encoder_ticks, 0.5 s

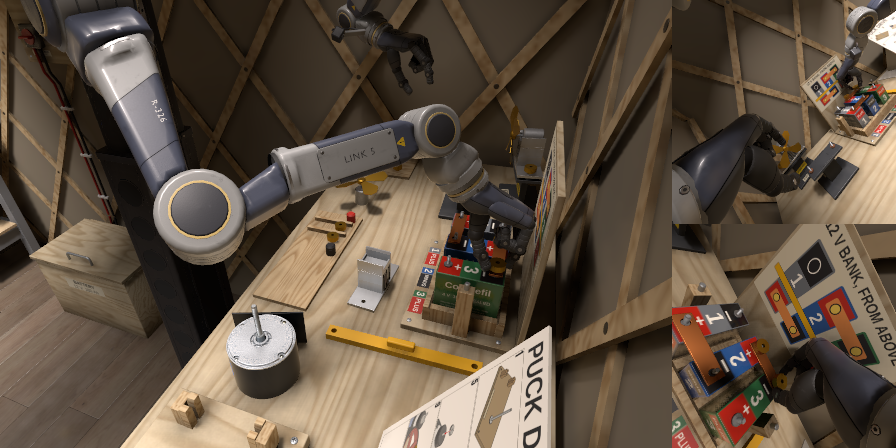R joints 23 49 -74 77 21 -62 23, 591 -63 133, 10 -19 -98, 90 43 1, 9, tips 15 30 124, 15 64 125, 7 43 65, -9 41 58, -21 40 53. L joints 20 99 131 116 -59 -116 -164, 364 346 260, 48 -21 -85, -78 35 -52, 31, tips 15 -15 125, 15 -78 125, 6 -43 74, -10 -41 66, -22 -39 59. Torso joints 710. Base. Camera 579 -625 574, -34 75 -57, 92 38 -5
2311,2602,1206,2925,2285,1340,2306,9,15,30,124,15,64,125,7,43,65,-9,41,58,-21,40,53,2278,3174,3535,3367,1375,732,183,31,15,-15,125,15,-78,125,6,-43,74,-10,-41,66,-22,-39,59,710,0,0,2048

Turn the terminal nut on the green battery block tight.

2126,2565,1377,2841,2064,1070,2971,0,16,42,120,17,50,121,7,44,63,-10,41,57,-21,41,51,2279,3173,3535,3367,1375,732,183,30,15,-15,125,15,-78,125,6,-44,74,-10,-41,65,-21,-39,59,710,0,0,2048
